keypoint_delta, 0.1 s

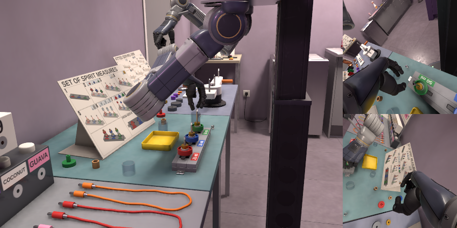R -29 134 1447, 0 100 0, -71 0 -70, 17, tips 17 24 106, 17 70 107, 6 44 74, -10 40 66, -21 39 60. L 85 327 1206, 3 100 -4, -70 -1 -72, 24, tips 15 -28 124, 24 -67 125, 6 -67 125, -10 -40 66, -21 -39 59. Base. Camera 447, -1 28 96, 100 4 0

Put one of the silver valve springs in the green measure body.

R500500500503500503497500497t500500500i501500500m500500500r500499499l500500500 L535519529501501507494501500t500501500i500500500m500501500r500500500l500500500 B500500500
